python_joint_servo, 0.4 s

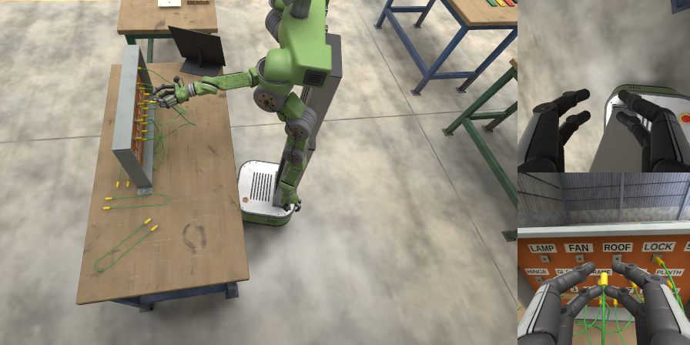R joints -34 -39 84 54 136 28 -59, 597 76 1127, 93 32 -19, 33 -94 -1, 22, tips 18 -19 147, 18 19 146, -18 8 142, -18 -9 143. L joints -17 -51 34 21 1 -24 -153, -147 274 571, -27 11 -96, 96 1 -27, 40, tips 18 28 147, 18 -28 147, -18 -28 147, -18 28 147. Torso joints 808. Base. Camera 97 951 2112, -1 -50 -87, -99 -12 8
right.servo_j([-0.591, -0.684, 1.460, 0.937, 2.372, 0.490, -1.029])
right.gripper.move(0.022)
right.move_thumb(0.018, -0.019, 0.147)
right.move_index(0.018, 0.019, 0.146)
right.move_middle(-0.018, 0.008, 0.142)
right.move_ring(-0.018, -0.009, 0.143)
left.servo_j([-0.295, -0.897, 0.591, 0.366, 0.021, -0.414, -2.669])
left.gripper.move(0.040)
left.move_thumb(0.018, 0.028, 0.147)
left.move_index(0.018, -0.028, 0.147)
left.move_middle(-0.018, -0.028, 0.147)
left.move_ring(-0.018, 0.028, 0.147)
torso.move(0.808)
base.move(0.000, 0.000, 0.000)

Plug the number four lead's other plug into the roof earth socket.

right.servo_j([-0.508, -0.531, 1.475, 0.779, 2.539, 0.557, -1.238])
right.gripper.move(0.023)
right.move_index(0.018, 0.019, 0.147)
right.move_middle(-0.018, -0.006, 0.135)
right.move_ring(-0.018, 0.006, 0.136)
left.servo_j([-0.293, -0.915, 0.606, 0.374, 0.021, -0.421, -2.667])
left.move_index(0.018, -0.028, 0.146)
left.move_middle(-0.018, -0.028, 0.146)
left.move_ring(-0.018, 0.028, 0.146)
torso.move(0.806)
